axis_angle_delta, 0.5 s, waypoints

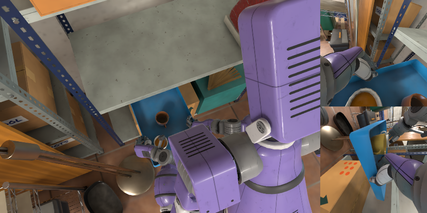R 323 39 650, 71 0 -71, 0 100 0, 0, tips 15 40 124, 21 52 125, 4 52 125, -12 53 122. L 331 300 658, 66 -17 -73, -12 -98 13, 0, tips 15 -38 123, 22 -50 124, 4 -51 124, -13 -50 121. Camera 69 298 1702, 34 -12 -93, -37 -93 -1

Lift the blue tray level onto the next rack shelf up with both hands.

right position: -7.3 -1.0 0.0; rotation: 0.33 -0.35 -0.87 0.4; gripper: 0.0; thumb: 0.3 3.2 -1.6; index: -0.1 -1.9 -1.0; middle: 0.1 -1.1 -0.6; ring: 0.1 -0.3 -0.1
left position: -7.3 -1.2 0.2; rotation: 0.23 -0.97 0.11 0.4; thumb: 0.5 -3.1 -1.6; index: -0.3 1.5 -0.8; middle: 0.1 0.7 -0.4; ring: 0.2 0.9 -0.4
